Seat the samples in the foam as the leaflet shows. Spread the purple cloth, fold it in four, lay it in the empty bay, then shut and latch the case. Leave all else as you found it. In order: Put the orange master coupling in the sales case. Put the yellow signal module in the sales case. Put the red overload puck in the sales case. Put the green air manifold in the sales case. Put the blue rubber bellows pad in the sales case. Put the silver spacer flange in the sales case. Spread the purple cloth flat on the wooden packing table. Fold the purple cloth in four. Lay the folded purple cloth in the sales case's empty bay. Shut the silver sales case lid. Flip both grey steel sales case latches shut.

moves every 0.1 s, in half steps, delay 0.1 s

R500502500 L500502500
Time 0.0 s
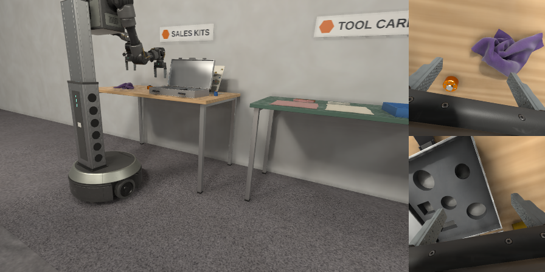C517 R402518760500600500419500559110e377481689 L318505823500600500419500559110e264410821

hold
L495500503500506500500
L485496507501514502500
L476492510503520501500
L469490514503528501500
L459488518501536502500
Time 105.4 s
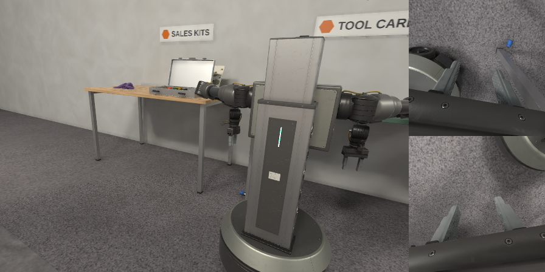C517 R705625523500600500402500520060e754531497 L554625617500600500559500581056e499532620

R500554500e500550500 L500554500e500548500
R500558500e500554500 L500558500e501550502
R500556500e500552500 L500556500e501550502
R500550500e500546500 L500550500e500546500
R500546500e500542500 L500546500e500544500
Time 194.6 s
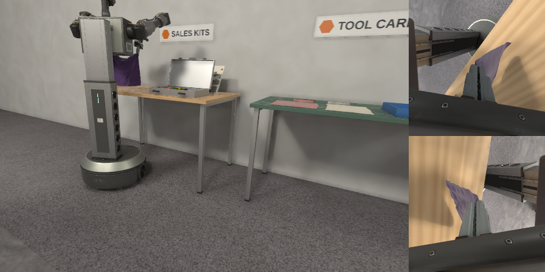C517 R342468800495590456491456411002e405389811 L274468807495590456509544589002e215390832

hold
hold
R506502498 L496502500
R510500498 L490502500
R510500500 L488502500
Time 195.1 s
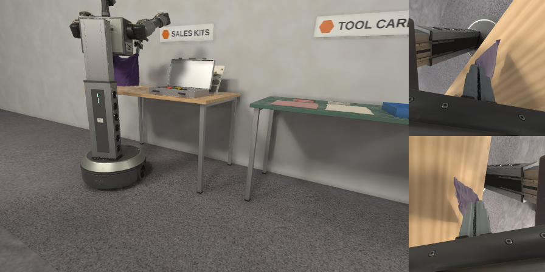C517 R342468799495590456491456411002e405389811 L273468807495590456509544589002e214390832

R510502500 L488502500
R512502498 L488502500
R512502498 L488502500
R512500498 L488500500
R510500500 L488500500
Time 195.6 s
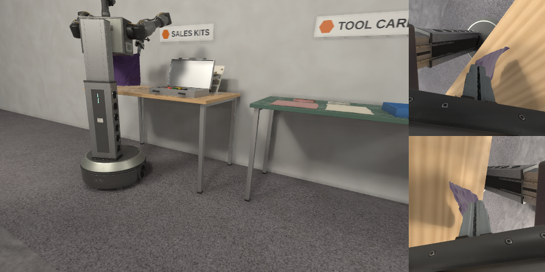C517 R345468799495590456491456411002e408389810 L270468807495590456509544589002e211390831

R510502500 L488502500
R510502498 L488502500
R512502498 L488502502
R498502500 L502502500
hold
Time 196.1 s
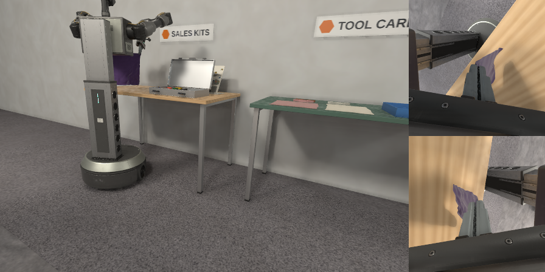C517 R348468799495590456491456411002e410389808 L268468808496590456509544589002e208390830

hold
hold
hold
hold
hold
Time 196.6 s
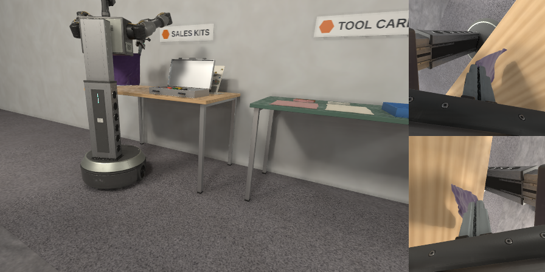C517 R347468799495590456491456411002e409389809 L268468807495590456509544589002e209390830

hold
hold
R503536522510500498500 L503538522508500500500
R503568546518500498500 L505572546516500498500
R504580564518500498500 L506582562518500498500
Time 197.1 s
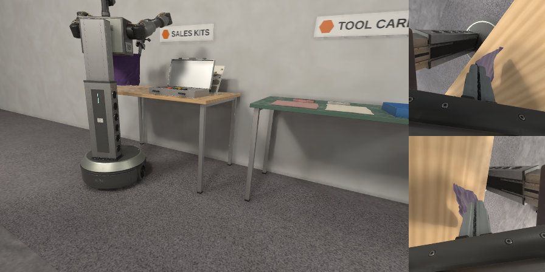C517 R347471801496591458491458410002e409390810 L269470809495591459509542590002e210392831

R506578572518500498500 L506578570518500498500
R508576572518500498500 L508574572518500500500
R508572570518500498500e485532520 L508572572518500500500e522530515
R508572570518500498500e483534520 L508572572518500500500
R508572574518500498500e486534518 L508572572518500498500
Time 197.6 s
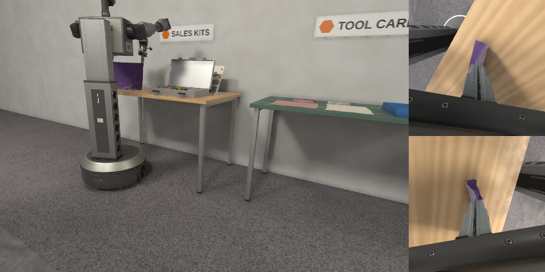C517 R349491818498596472490472405002e404401817 L270490827497596472510528595002e215402837

R506572576518500500500e484538518 L508572574518500498500
R506572574518500500500 L506572574518500498500
R508572574518500498500 L506572574518500498500
R508572572518500498500 L508572572518500498500
R508570572518500498500 L508570572518500500500
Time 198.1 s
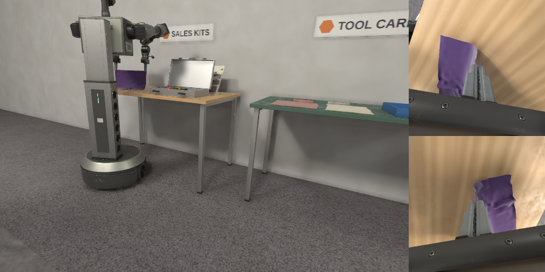C517 R351509838499599486490486401002e399412822 L272509846499599486510514599002e221413840

R508572574518500500500 L508572574518500500500
R508572574518500500500 L508572574518502498500
R508572574518500498500e474542513 L508570576518500498500
R506570574518500498500 L508570574518500498500
R506566574518500498500 L508566572518500498500
